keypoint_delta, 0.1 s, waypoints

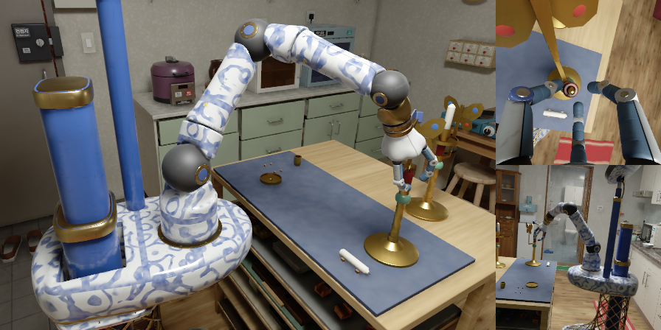R 394 391 767, 43 88 17, 30 4 -95, 40, tips 0 -35 147, 22 12 146, -21 12 146. Base. Camera 1410, 1 43 90, 100 -2 0

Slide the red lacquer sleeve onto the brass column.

R492485495493499522508501476t500491499i515509500m484509500 B500500500
